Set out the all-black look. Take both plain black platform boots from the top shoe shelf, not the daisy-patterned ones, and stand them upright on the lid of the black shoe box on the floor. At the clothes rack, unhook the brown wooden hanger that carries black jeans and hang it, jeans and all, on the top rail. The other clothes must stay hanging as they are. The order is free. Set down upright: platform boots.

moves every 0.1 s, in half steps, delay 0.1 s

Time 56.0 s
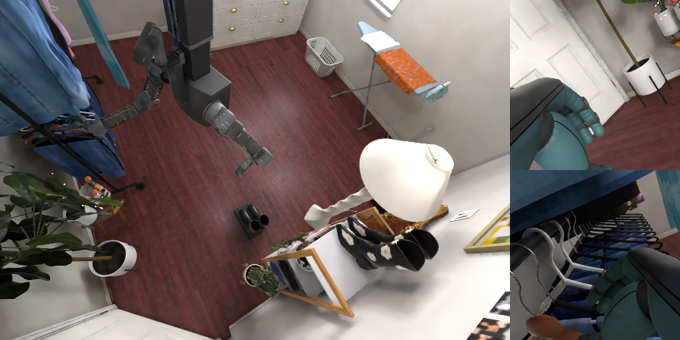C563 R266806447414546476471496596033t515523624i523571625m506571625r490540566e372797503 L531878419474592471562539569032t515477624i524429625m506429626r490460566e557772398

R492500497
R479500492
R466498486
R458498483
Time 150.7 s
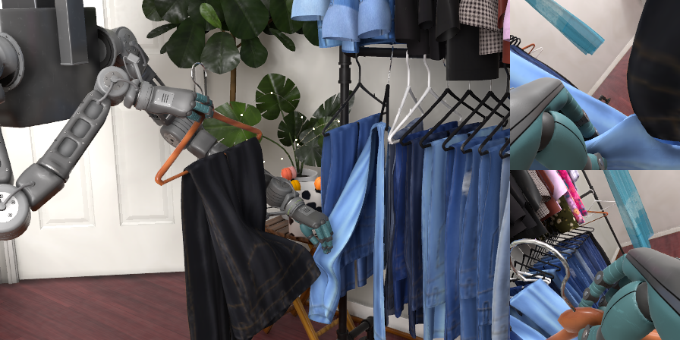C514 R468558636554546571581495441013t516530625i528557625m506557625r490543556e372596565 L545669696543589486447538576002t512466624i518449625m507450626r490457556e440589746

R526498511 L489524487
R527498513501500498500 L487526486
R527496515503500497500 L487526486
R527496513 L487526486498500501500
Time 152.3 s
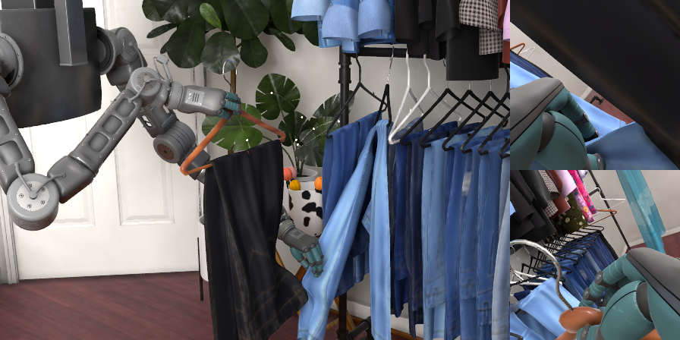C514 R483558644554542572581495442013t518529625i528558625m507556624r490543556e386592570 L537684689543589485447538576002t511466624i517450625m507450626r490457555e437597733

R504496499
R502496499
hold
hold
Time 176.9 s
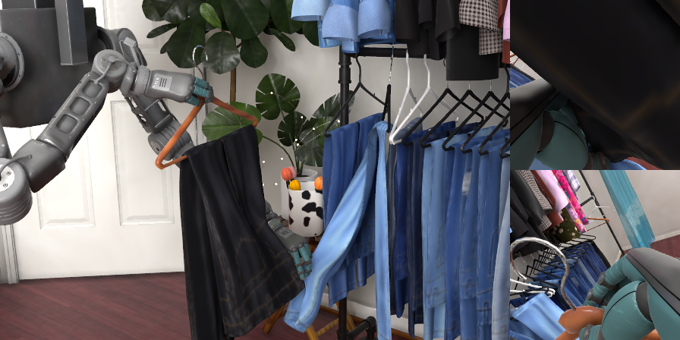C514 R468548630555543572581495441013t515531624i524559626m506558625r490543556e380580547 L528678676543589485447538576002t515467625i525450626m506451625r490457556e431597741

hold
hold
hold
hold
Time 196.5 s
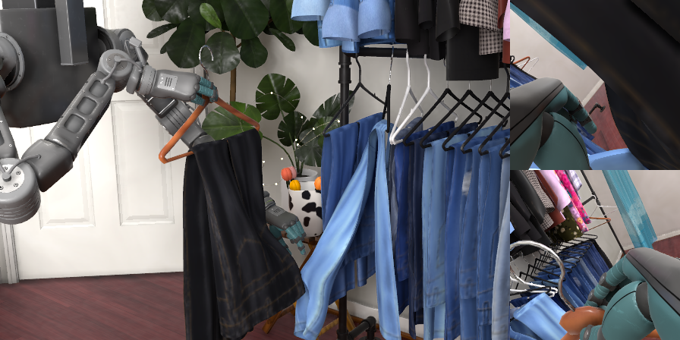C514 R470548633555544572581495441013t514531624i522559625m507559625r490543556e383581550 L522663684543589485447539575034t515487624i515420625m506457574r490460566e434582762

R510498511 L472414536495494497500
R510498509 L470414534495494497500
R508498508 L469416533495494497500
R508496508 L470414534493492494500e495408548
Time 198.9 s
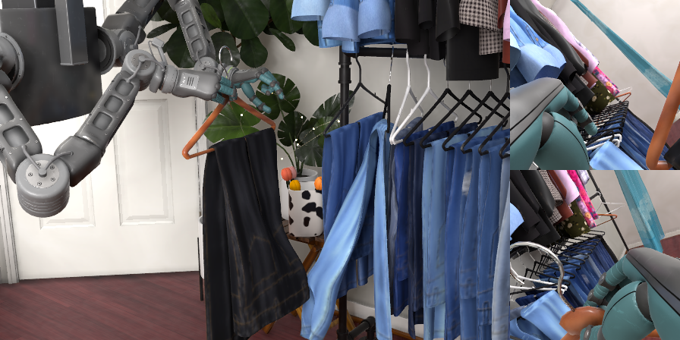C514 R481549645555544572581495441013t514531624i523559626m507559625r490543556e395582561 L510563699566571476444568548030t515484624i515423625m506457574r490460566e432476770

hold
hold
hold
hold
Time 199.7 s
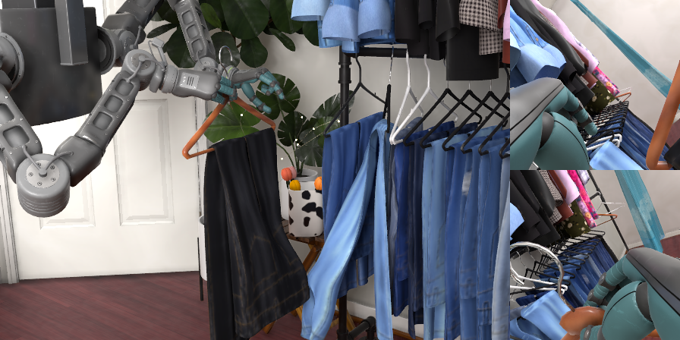C514 R481549645555544572581495441013t514531624i523559626m507559625r490543556e395581561 L510563699566571476444568548030t515484624i515423625m506457574r490460566e432476770

hold
hold
hold
hold
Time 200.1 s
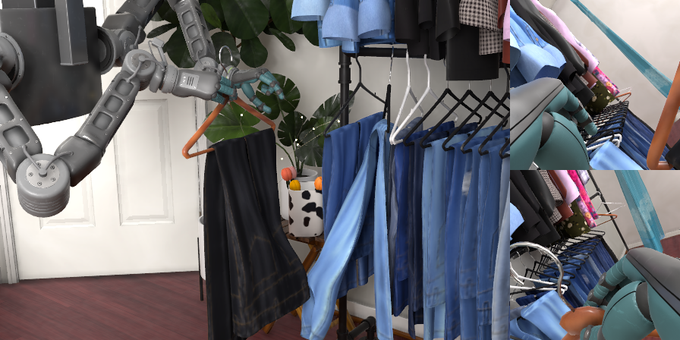C514 R481549645555544572581495441013t514531624i523559626m507559625r490543556e395582561 L510563699566571476444568548030t515484624i515423625m506457574r490460566e432476770

hold
hold
hold
hold
L518498494499496504500
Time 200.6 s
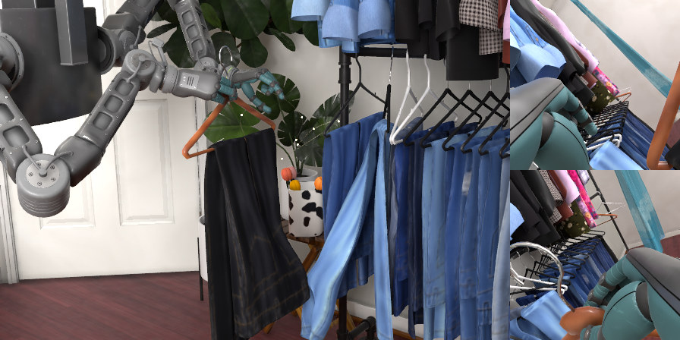C514 R481549645555544572581495441013t514531624i523559626m507559625r490543556e395582561 L510563699566571476444568548030t515484624i515423625m506457574r490460566e432476770

L538498487500492508500i500501500
L561496481498488514500t500495500i500505500m500500499r500500499e532500480
Rt506531487m499485492 L576496477497484518500t500497500i500502500m500499500r500500501e544494468
L583494474499484520500t500494499i500506499m500500499r500499500e547502469
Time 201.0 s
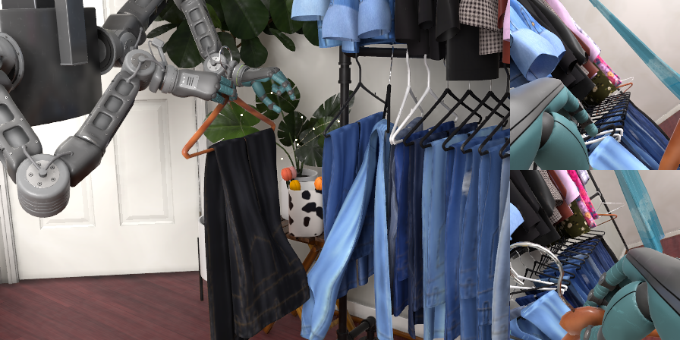C514 R481549645555544572581495441013t514531624i523559626m507559625r490543556e395582561 L519563696562576480436563543026t515482624i515425626m506457574r490460565e436477768

L586494473499484520500t500501500i500501500m500500501r500500501e548502465
L585494475497482520500t500497500i500505500m500500499r500500499e549500457
L583496474497482520500t500501500i500499500m500500501r500501500e548500451
L584496472497484520500t500495500i500504499m500500499r500500499e549502449
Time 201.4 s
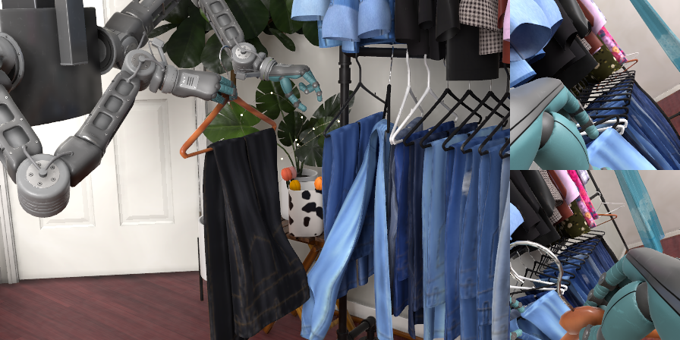C514 R481549645555544572581495441013t515531624i523559626m508558625r490543556e395582561 L534562691553584485424554535023t515480624i515428625m506457574r490460566e446477760

L584498472497486518500t500499500i500499500m500500501r500500501e550504445
L579500473498488514500e547510448
L573504474499490510500e545520456
L566508476498494506500e542528466
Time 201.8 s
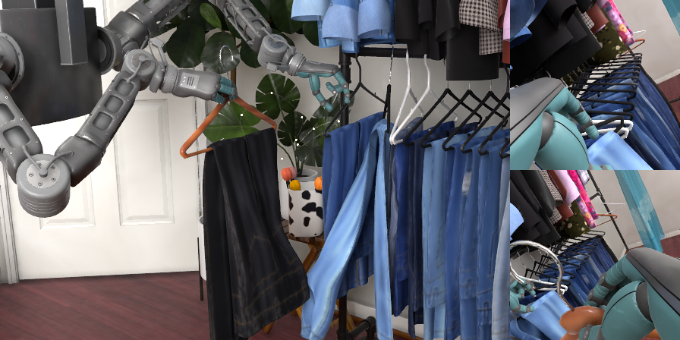C514 R481549645555544572581495441013t515531624i523559626m508558625r490543556e395582561 L553562685542590489413543525020t515478624i515428625m506457574r490460566e457478748

L562512477499496504500i500501500e540534475
L560514477i499500500e540542482
L558514476i500501500e538546483
L558516478e536548483
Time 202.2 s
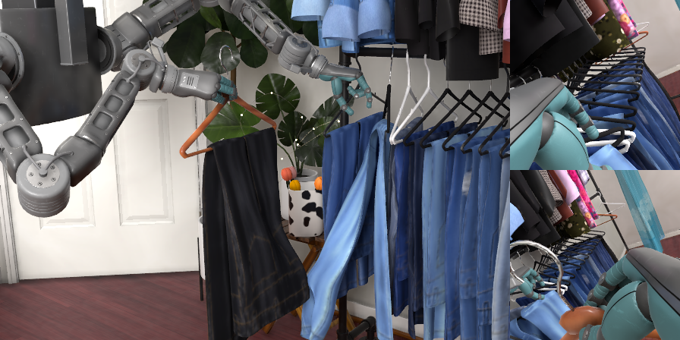C514 R481549645555544572581495441013t515531624i523559626m508558625r490543556e395582561 L567565679539592490411540523021t515478624i515428625m506457574r490460567e465484742

L555516479e532542473
L546512481e525532476
L533508486e519528484
L519502492e509518496
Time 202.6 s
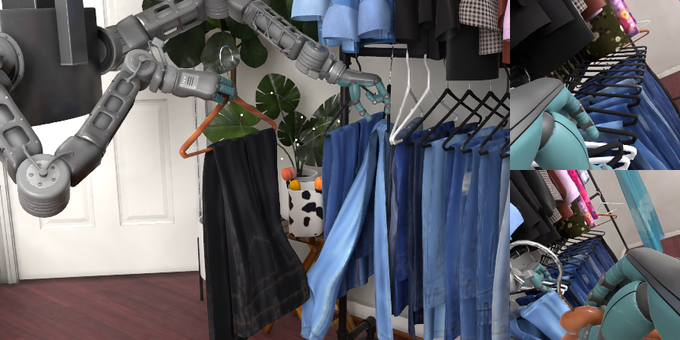C514 R481549645555544572581495441013t515531625i523559626m508558625r490543556e395582561 L577568675539591490411540523021t515478624i515429625m506457574r490460567e472493736

Le504508501
hold
L500500500
hold
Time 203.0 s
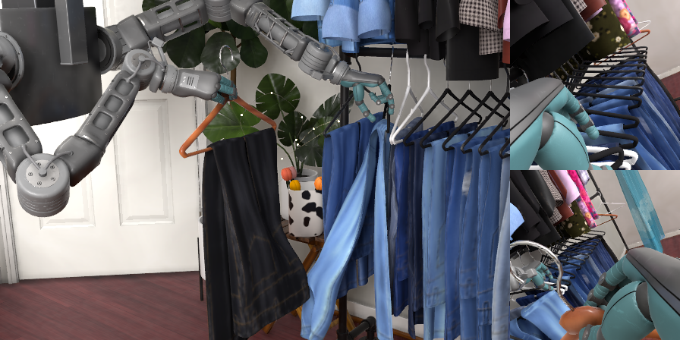C514 R481549645555544572581495441013t515531625i523559626m508558625r490543556e395581561 L578568675540591490412541523021t515478624i515429625m506457574r490460567e474495735

hold
Rt504531487i498484494
hold
hold
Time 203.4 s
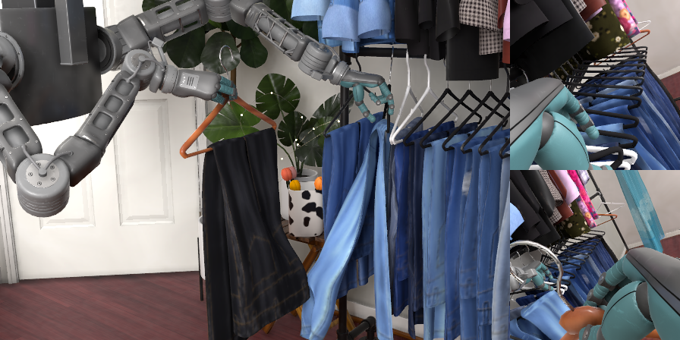C514 R481549645555544572581495441013t515531624i524559626m508558625r490543556e395581561 L578568675540591490412541523021t515478624i515429625m506457574r490460567e474495736

hold
hold
hold
hold
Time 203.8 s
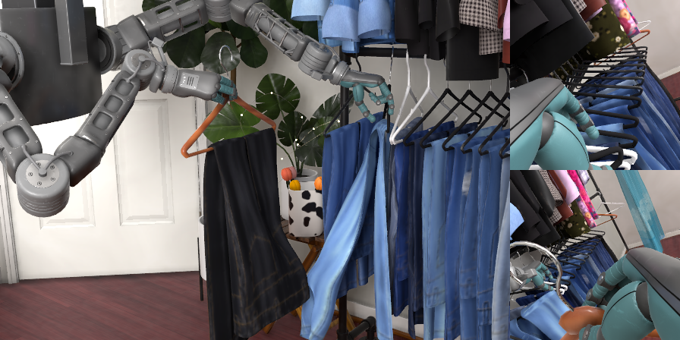C514 R481549645555544572581495441013t515531624i525559626m508558625r490543556e395581561 L578568675540591490412541523021t515478624i515429625m506457574r490460567e474495736

hold
hold
hold
hold
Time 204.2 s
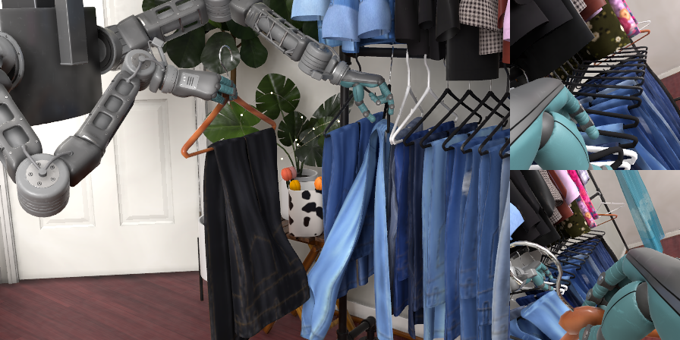C514 R481549645555544572581495441013t515531624i525559626m508558625r490543556e395581561 L578568675540591490412541523021t515478624i515429625m506457574r490460567e474495736

hold
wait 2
L502506501i500501500
L502512499t500494500i500506499m500500499r500500499
L502520499t500497500i500503500m499500500
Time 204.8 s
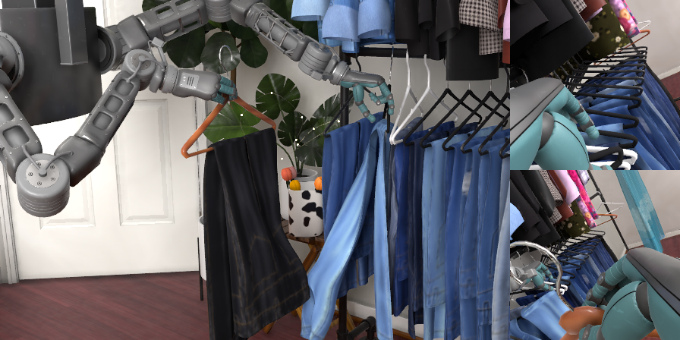C514 R481549645555544572581495441013t515531624i525559626m508558625r490543556e395581561 L578568675540591490412541523020t515478624i515429625m506457574r490460567e474495736

L501524498t501493499i501507499m500500499
L503526497t500498500i500501500m500500501
L503528497t500495499i500505499m500500499r500500499
L501528496m500500498r500499498
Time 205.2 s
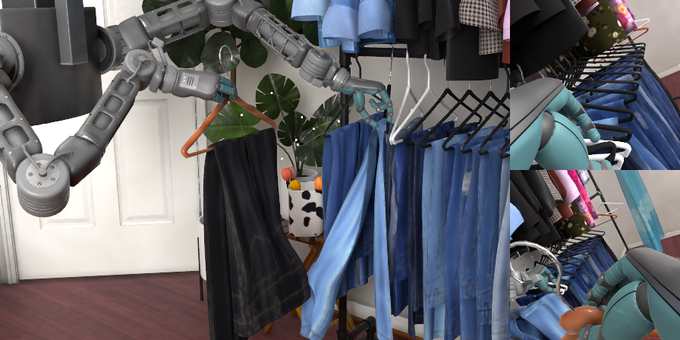C514 R481549645555544572581495441013t515531624i525559626m508558625r490543556e395581561 L579572674540591490412541522013t516473624i516434625m506457574r490460566e475499736

L497526497t500496499i500505499m500500497
L490518499499504502500t500497500r500500498
L484510506t500497500i500504499m500500498r500500498
L481504509499504502500t500496499i501505499r500500498
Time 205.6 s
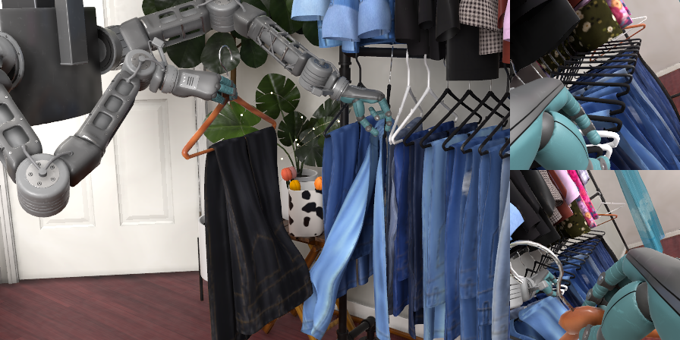C514 R481549645555544572581495441013t515531624i525559626m508558625r490543556e395581561 L578578674539591490412541523007t515469623i516437624m506457571r490459564e476502736

L479504509501506502500t500495499i501506499m500499498r500499498
L480504507501506502500t500494499i501507499m500499498r500499498
L480504507501506502500t501494499i501506499m500500497r500499498
Rt505531487i497485494m497486493 L481504509499506502500t501494498i501507498m500500497r500499497
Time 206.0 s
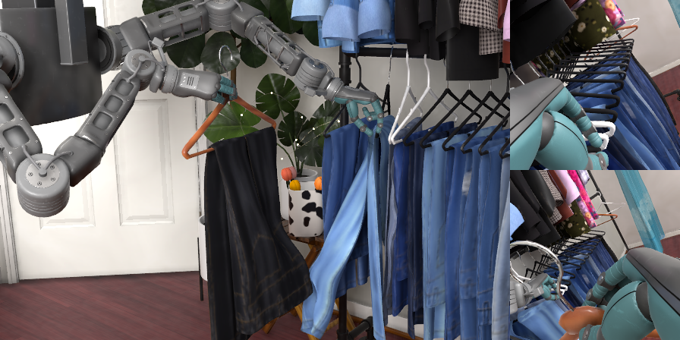C514 R481549645555543572581495441013t515531624i525559626m508558625r490543556e395581561 L574579676537592489412539527000t516463622i517443623m506456569r490459561e474502741

L482504512499506502500t499508503i498492503m500500503r500501505
L480504511i498488503r500502507
Rm500487494 L481502509501504502500i498490503m500500504
L482504512501506502500m500500502
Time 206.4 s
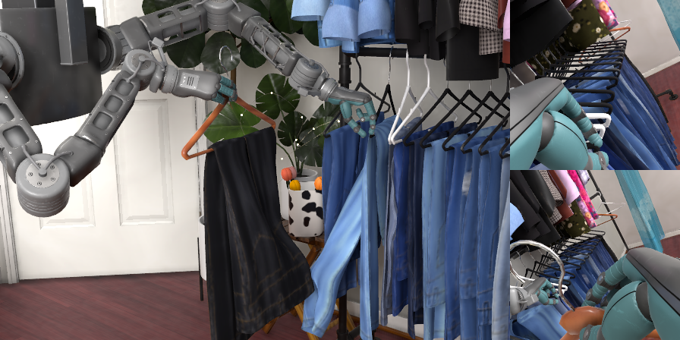C514 R481549645555544572581495441013t515531624i525559626m504558625r490543556e395581561 L569580678536593487413538530003t515466624i516439625m507456570r490459564e472502745

L484504514t500501500i499499500m500500502
L482504514499504502500m500500502
L482502512499504502500m500500502
L482502512499504502500i500501500
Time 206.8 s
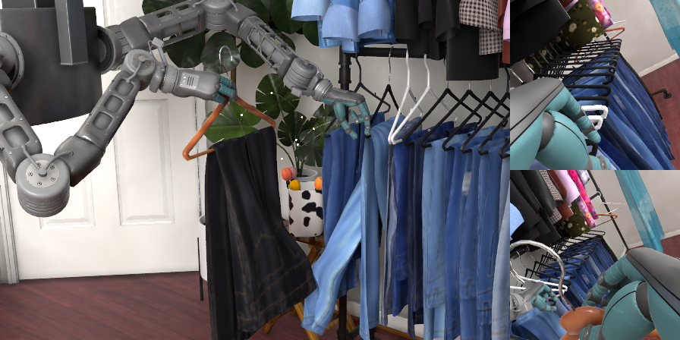C514 R481549645555544572581495441013t515531624i525559626m504558625r490543556e395581561 L565581680534593487413537534008t515469625i515435626m507456572r490460566e470501749

L482502514502504501500m500500501
L482504514502506501500i500502499
Ri496484493 L482504514i500502499
L482504514499504502500i500502499
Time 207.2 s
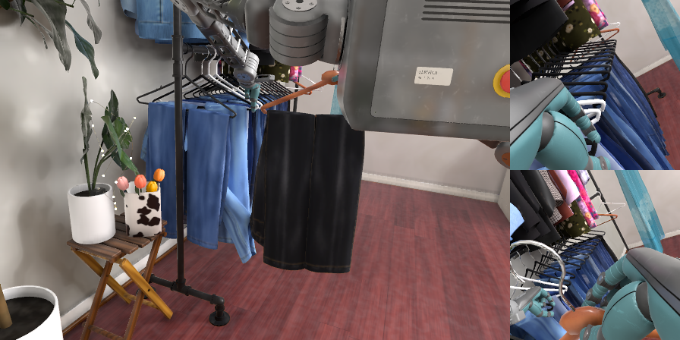C518 R560510518415543531532495595013t515531624i525559626m504558625r490543556e666542461 L500543584503593536490536407008t515469624i515436626m507456574r490460566e460463473

L493504481498504499500i500502500
L493504484498504499500e496492491
L496502488e500490493
Le499496497
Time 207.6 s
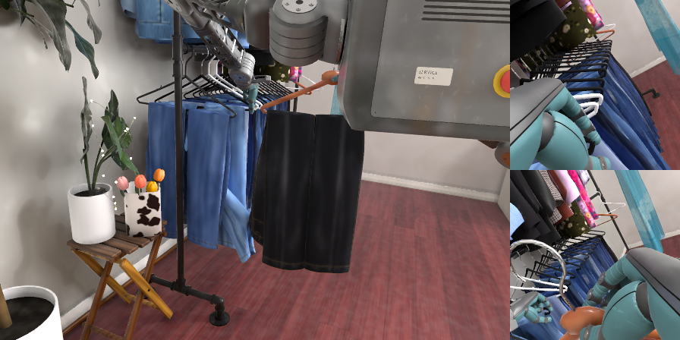C518 R560510518415543531532495595013t515531624i524559626m504558625r490543556e666542461 L499543580505594535488535407007t515469625i515437625m507456574r490460566e457462470

hold
hold
hold
hold
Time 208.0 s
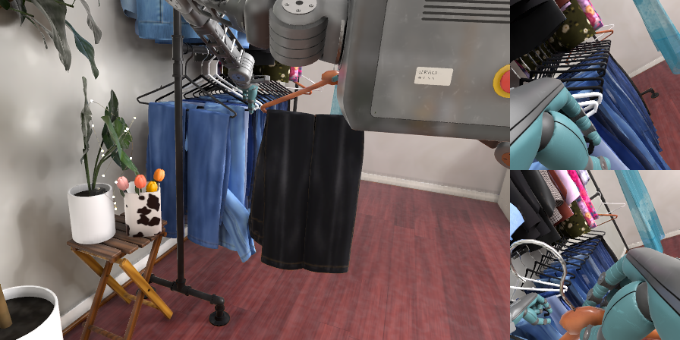C518 R560510518415543531532495595013t515531624i524559626m504558625r490543556e666542461 L499543579505594535487535407007t515469625i515437625m507456574r490460566e457462470

hold
hold
hold
Rt505531487i497483492
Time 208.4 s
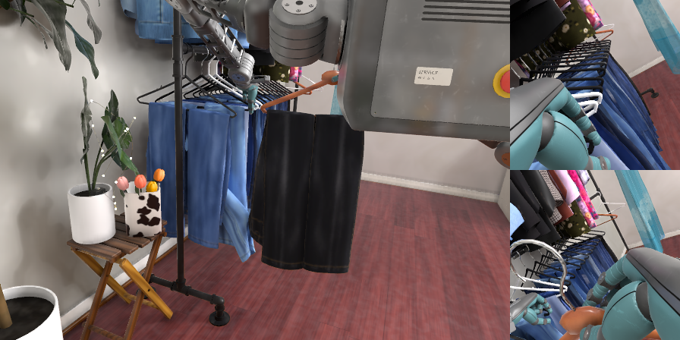C518 R560510518415543531532495595013t515531624i524559626m504558625r490543556e666542461 L499544579505594535487535407007t515469625i515437625m507456574r490460566e457462470

hold
hold
hold
hold
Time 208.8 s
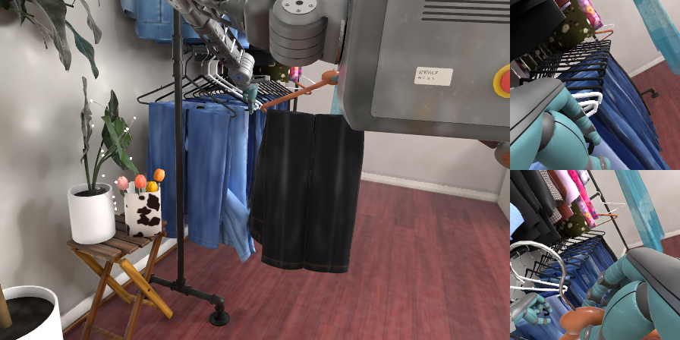C518 R560510518415544531532495595013t514531624i525559625m504558625r490543556e666542461 L499544579505594535487535407007t515469625i515437625m507456574r490460566e457462470

hold
hold
hold
hold
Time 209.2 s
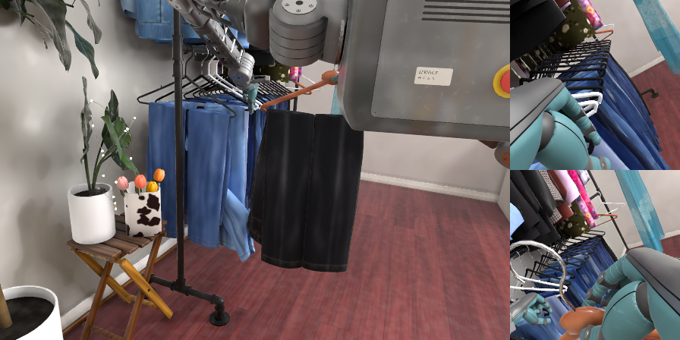C518 R560510518415544531532495595013t514531624i525559625m504558625r490543556e666542461 L499544579505594535487535407007t515469625i515437625m507456574r490460566e457462470

hold
hold
hold
hold
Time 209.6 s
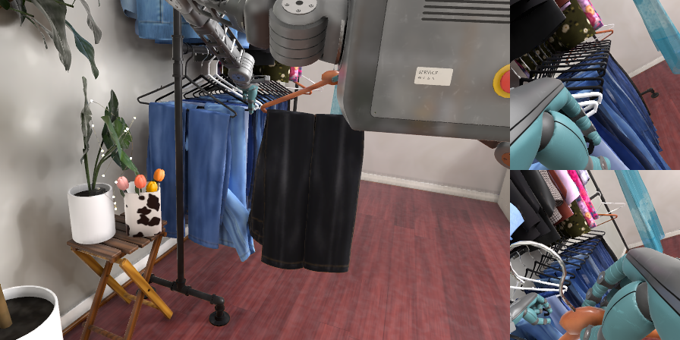C518 R560510518415544531532495595013t514531624i525559625m504558625r490543556e666542461 L499544579505594535487535407007t515469625i515437625m507456574r490460566e457462470

hold
hold
hold
hold
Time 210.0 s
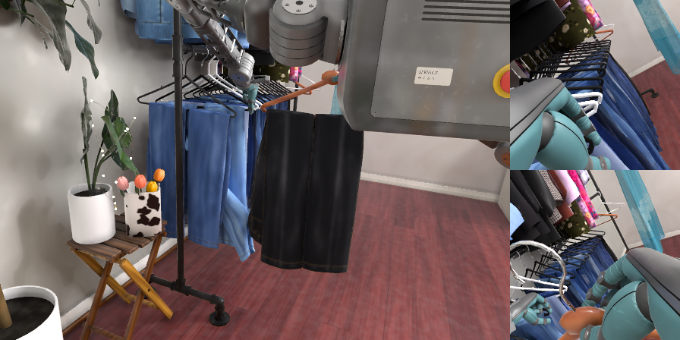C518 R560510518415544531532495595013t514531624i525559625m504558625r490543556e666542461 L499544579505594535487535407007t515469625i515437625m507456574r490460566e457462470

hold
hold
Rt506531487i495482493m501486493
hold
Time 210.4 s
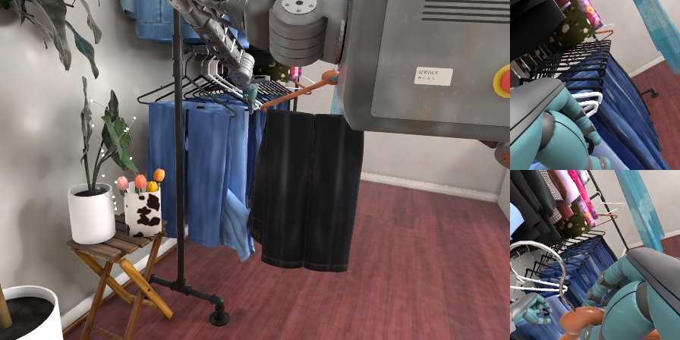C518 R560510518415544531532495595013t514531624i525559625m504558625r490543556e666542461 L499544579505594535487535407007t515469625i515437625m507456574r490460566e457462470

hold
hold
hold
Li500500499
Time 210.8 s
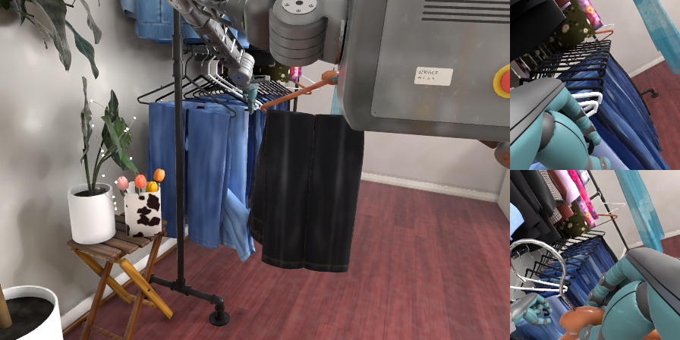C518 R560510518415543531532495595013t515531624i523559626m506558625r490543556e666542461 L499544579505594535487535407007t515469625i515437625m507456574r490460566e457462470

hold
hold
R502498504 L503494499t500501500i499499501
R502498508 L506486499t500502500i499498501
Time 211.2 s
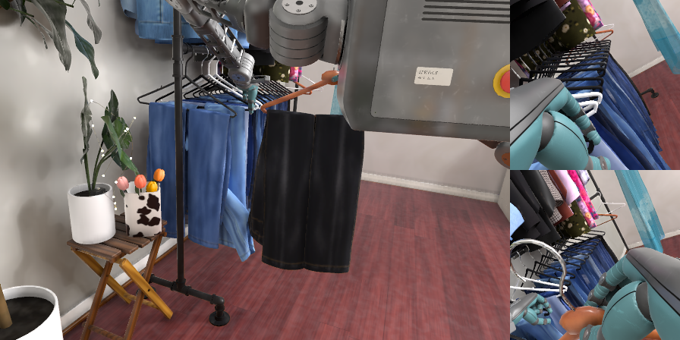C518 R560510518415543531532495595013t515531624i523559626m506558625r490543556e666542461 L499544579505594534487535407007t515469625i515437625m507456574r490460566e457462470

R504500512 L510476499
R504500517 L512468500t500503500i499497500
R506500518 L512464500499500502500t500502500
R504500519e507494504 L510462499t500503500i499495500
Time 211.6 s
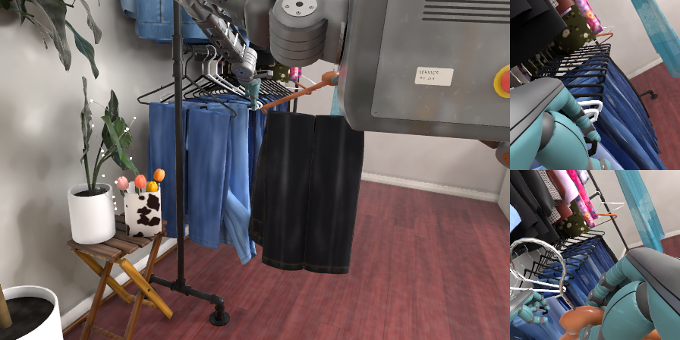C518 R560511521415544531532495595013t515531624i523559626m506558625r490543556e666542461 L501539578505594534487535407011t515472625i515436625m507456574r490460566e459458469

R502500520e506492506 L508460495502500501500i499494500
R500500519 L504460486i499493500
R499500521 L494458464506498501500
R498500522502502501500 L487458442509498501500t500501500i499495500
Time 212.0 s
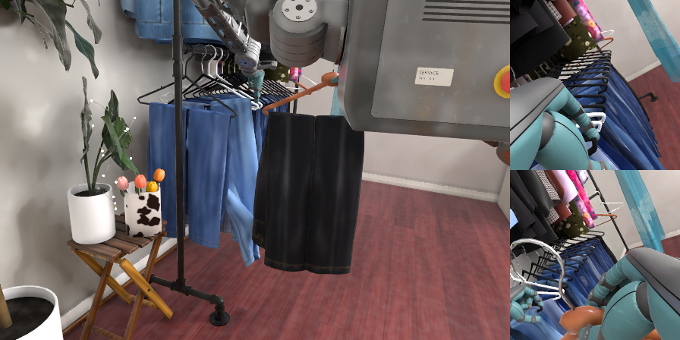C518 R561512524415544531532495595013t515531624i523560626m506558625r490543556e667541461 L503531575505594535487535407015t515474625i515432625m507456574r490460566e460452467

R495500523 L484460431511498502500
R493500526 L482462430511498502500t500502500i499495501
R494498529500502500500 L483466428512498503500
R495498527 L488472424511500505500i500497500e473506419
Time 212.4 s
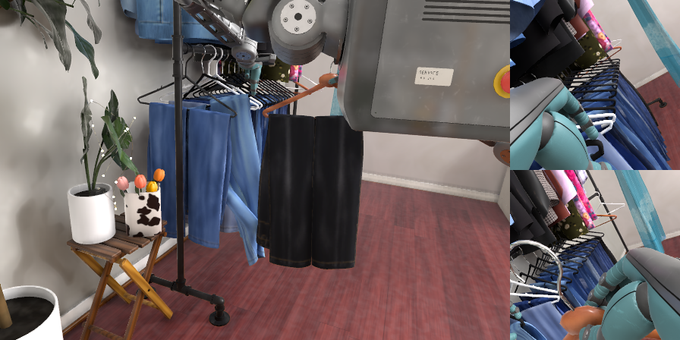C518 R560513529416543532533495594013t515531624i523560626m506558625r490543556e665541462 L500524562503591541488541410017t515475625i515429625m507456574r490460566e450454451

R494500525502502501500 L492482418510500504500t501501500i501502500e488484422
R496502526 L492488415511498505500t501502500e491482419
R493500526502502501500t504531487m499487493 L493496413513498506500e494490419
R493500526 L493504413513498506500t500502500e499492422
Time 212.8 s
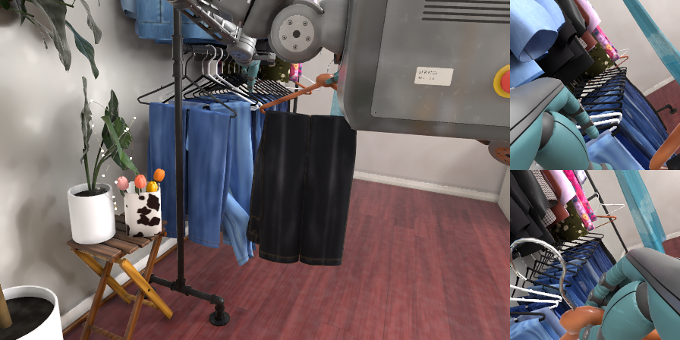C518 R558513535416543533534495594013t515531624i523560626m506558625r490543556e663540464 L498520543500587550487550414019t515477624i515428626m507456574r490460566e445454433

R496500526500502500500 L493508428508498505500
R497498524 L497506460
R498496515 L499504490502500501500
R499496509
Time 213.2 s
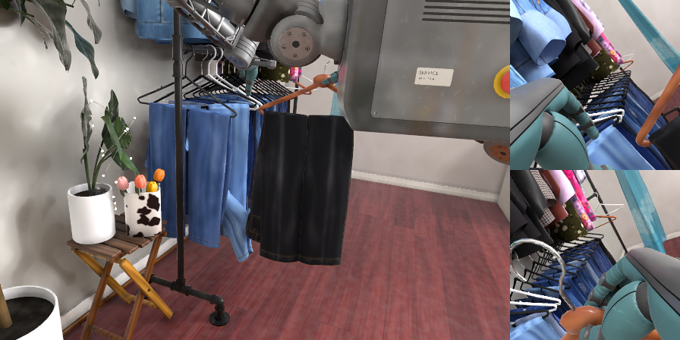C518 R557514540416543533535495594013t515531624i523560626m506558625r490543556e661539466 L497521531497584555486554417021t515478624i515429626m507456574r490460566e445453420

hold
hold
hold
hold
